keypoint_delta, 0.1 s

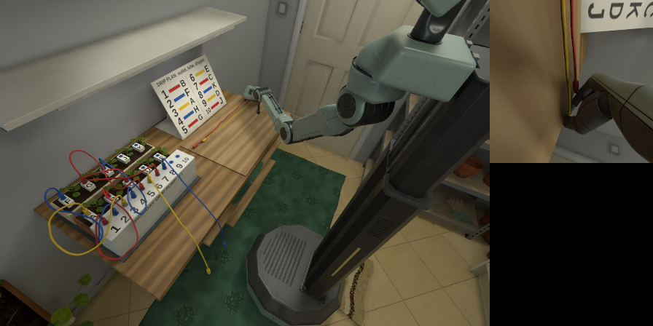R 134 800 1359, 39 59 70, -87 0 49, 5, tips 19 39 149, 21 74 150, 8 52 90, -13 48 80. Base. Camera 1613, 6 72 69, 100 -9 0

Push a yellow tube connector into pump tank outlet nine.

R500500500496501503505501498t500505500i501494500m500500500r500500500 B500500500
